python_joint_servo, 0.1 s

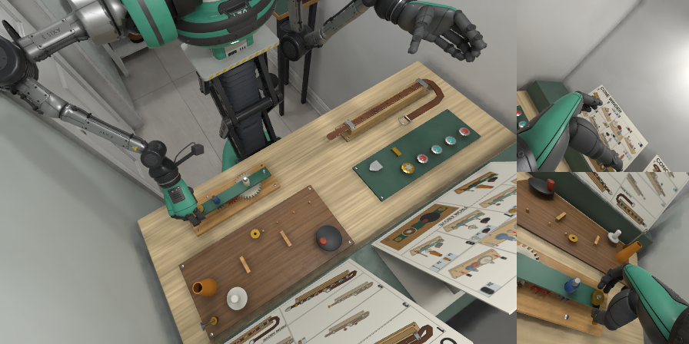R joints -30 99 -9 124 27 -38 83, 374 -357 58, -2 1 -100, 99 -14 -2, 36, tips 15 21 124, 23 72 125, 6 72 125, -9 40 66, -21 39 60. L joints 2 -1 16 140 19 -55 74, 487 261 391, 80 -60 -5, -60 -80 -2, 96, tips 15 12 123, 21 -106 124, 4 -106 125, -13 -107 122, -28 -104 102. Torso joints 399. Base. Camera 684 -247 770, -40 14 -91, 51 86 -9
right.servo_j([-0.515, 1.729, -0.152, 2.164, 0.469, -0.658, 1.445])
right.gripper.move(0.036)
right.move_thumb(0.015, 0.021, 0.124)
right.move_index(0.023, 0.072, 0.125)
right.move_middle(0.006, 0.072, 0.125)
right.move_ring(-0.009, 0.040, 0.066)
right.move_little(-0.021, 0.039, 0.060)
left.servo_j([0.041, -0.022, 0.282, 2.446, 0.338, -0.957, 1.287])
left.gripper.move(0.096)
left.move_thumb(0.015, 0.012, 0.123)
left.move_index(0.021, -0.106, 0.124)
left.move_middle(0.004, -0.106, 0.125)
left.move_ring(-0.013, -0.107, 0.122)
left.move_little(-0.028, -0.104, 0.102)
torso.move(0.399)
base.move(0.000, 0.000, 0.000)

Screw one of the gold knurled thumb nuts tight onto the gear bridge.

right.servo_j([-0.552, 1.704, -0.104, 2.168, 0.473, -0.679, 1.422])
right.move_middle(0.006, 0.071, 0.125)
